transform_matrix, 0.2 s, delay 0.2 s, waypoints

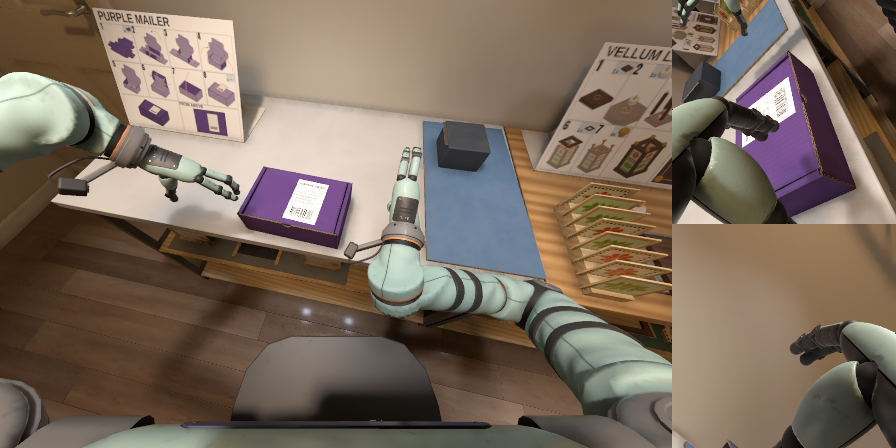R 454 -124 966, 84 -22 -50, 49 -12 87, 81, tips 13 -18 99, 18 97 100, 4 98 101. L 431 256 947, 5 0 -100, -7 100 0, 81, tips 13 19 99, 18 -96 101, 3 -98 101. Base. Head 0 49. Camera 165 1 1296, 51 0 -86, 0 -100 0
right matrix: 0.251 0.486 0.837 0.454 0.968 -0.123 -0.219 -0.124 -0.004 0.865 -0.501 0.966; gripper: 0.081; thumb: 0.013 -0.018 0.099; index: 0.018 0.097 0.100; middle: 0.004 0.098 0.101
left matrix: -0.997 -0.065 0.050 0.431 -0.065 0.998 0.002 0.256 -0.050 -0.002 -0.999 0.947; gripper: 0.081; thumb: 0.013 0.019 0.099; index: 0.018 -0.096 0.101; middle: 0.003 -0.098 0.101
base: 0.000 0.000 0.000
head: 0.001 0.849

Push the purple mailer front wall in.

right matrix: 0.240 0.489 0.839 0.454 0.971 -0.117 -0.210 -0.124 -0.004 0.865 -0.503 0.966; middle: 0.004 0.097 0.101
left matrix: -0.977 -0.214 0.001 0.452 -0.214 0.977 0.001 0.297 -0.001 0.001 -1.000 0.966; index: 0.018 -0.099 0.099; middle: 0.004 -0.097 0.101
base: 0.000 0.000 0.001
head: -0.007 0.846
